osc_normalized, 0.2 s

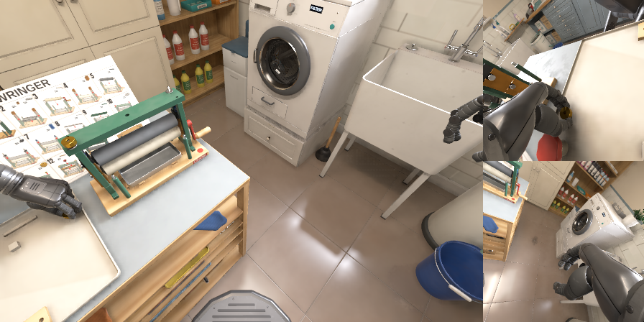R 335 -396 1163, 0 0 -100, 94 34 0, 33, tips 15 23 125, 24 70 126, 6 71 126, -10 40 66, -21 39 60. L 352 501 862, 1 0 -100, 0 100 0, 19, tips 15 -29 125, 24 -63 126, 6 -64 126, -10 -41 57, -21 -40 52. Base. Head 0 50. Camera 71 0 1438, 64 0 -77, 0 -100 0

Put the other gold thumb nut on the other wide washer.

[0.000, 0.000, 0.000, 0.000, 0.000, 0.000, 0.31, 0.000, 0.000, 0.000, 0.000, 0.000, 0.000, 0.000, 0.000, 0.000, 0.000, 0.000, 0.000, 0.000, 0.000, 0.000, 0.000, 0.000, 0.000, 0.000, 0.000, 0.000, 0.92, 0.000, 0.000, 0.000, 0.000, 0.000, 0.000, 0.000, 0.000, 0.000, 0.000, 0.000, 0.000, 0.000, 0.000, 0.000, 0.000, 0.000, 0.000, 0.000, 0.000]
